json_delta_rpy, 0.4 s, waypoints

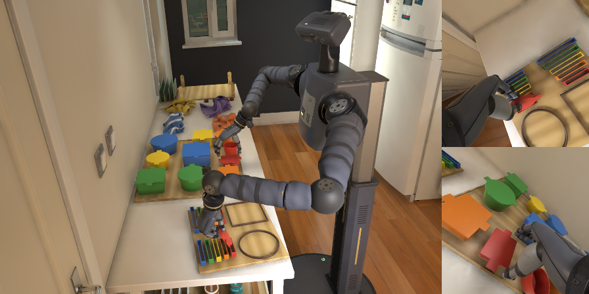R 400 -254 87, 0 0 -100, 100 3 0, 85, tips 15 -3 125, 21 96 125, 4 97 125, -12 98 122, -27 96 106. L 502 319 105, -52 -19 -83, -84 -3 54, 0, tips 15 -39 124, 24 -51 125, 6 -50 125, -10 -43 56, -22 -42 51. Base. Camera 563 1279 894, -7 -89 -45, -99 11 -5

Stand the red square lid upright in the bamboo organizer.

{"right": {"position": {"x": -0.6, "y": -0.7, "z": -21.0}, "rotation": {"roll": 0.0, "pitch": -0.1, "yaw": 0.0}, "thumb": {"thumb_x": 0.5, "thumb_y": -0.1, "thumb_z": -0.8}, "index": {"index_x": 0.0, "index_y": 0.1, "index_z": 0.0}, "middle": {"middle_x": 0.0, "middle_y": 0.2, "middle_z": -0.7}, "ring": {"ring_x": 0.0, "ring_y": -0.7, "ring_z": 0.0}, "little": {"little_x": -0.3, "little_y": 2.0, "little_z": -0.4}}, "left": {"position": {"x": -6.3, "y": 0.1, "z": -13.2}, "rotation": {"roll": 0.0, "pitch": 0.0, "yaw": 0.1}, "thumb": {"thumb_x": 6.1, "thumb_y": -39.6, "thumb_z": -24.1}, "index": {"index_x": -6.5, "index_y": 21.4, "index_z": -11.3}, "middle": {"middle_x": -1.2, "middle_y": 19.1, "middle_z": -12.1}, "ring": {"ring_x": -0.1, "ring_y": -0.2, "ring_z": 0.0}, "little": {"little_x": 0.3, "little_y": 0.0, "little_z": -0.1}}}
